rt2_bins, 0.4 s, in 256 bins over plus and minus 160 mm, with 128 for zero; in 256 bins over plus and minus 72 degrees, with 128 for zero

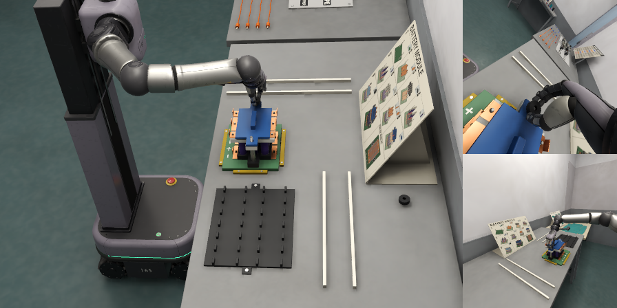R 505 -233 124, -1 -1 -100, 15 99 -1, 21, tips 12 22 104, 20 55 105, 5 56 105, -8 36 47. Base. Camera 691 -1722 1263, -14 73 -67, 99 10 -9

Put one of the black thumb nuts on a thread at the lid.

0 129 127 128 128 127 53 235 128 128 128 128 128 128 128 128 128 128 128 128 128 128 128
